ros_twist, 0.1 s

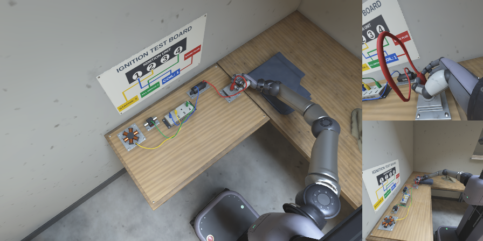R 597 -379 87, 37 88 -31, 93 -36 9, 6, tips 19 26 91, 15 51 92, 5 38 53, -8 36 47. Base. Camera 336 176 1015, 28 -24 -93, -65 -76 1

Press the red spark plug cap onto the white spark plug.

twist: {linear: {x: -0.006, y: -0.009, z: 0.000}, angular: {x: 0.00, y: 0.00, z: 0.00}}
gripper: {position: 0.008}
thumb: {thumb_x: 0.007, thumb_y: -0.013, thumb_z: 0.002}
index: {index_x: -0.011, index_y: 0.019, index_z: 0.001}
middle: {middle_x: 0.000, middle_y: 0.000, middle_z: 0.000}
ring: {ring_x: 0.000, ring_y: 0.000, ring_z: 0.000}
cmd_vel: {linear: {x: 0.000, y: 0.000}, angular: {z: 0.00}}
